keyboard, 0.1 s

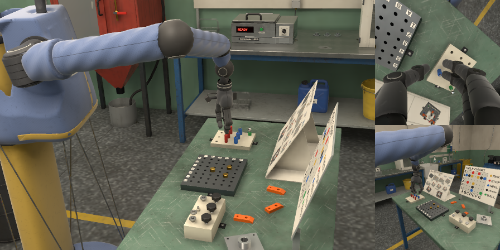R 110 828 1774, -1 100 8, -17 -8 98, 28, tips 0 -29 176, 15 21 178, -15 22 178. Base. Camera 945, -3 42 91, 100 6 0

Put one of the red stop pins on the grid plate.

> d4 w13 q1 x6 thumb 0 -7 0 index 0 -2 0 middle 0 -1 0
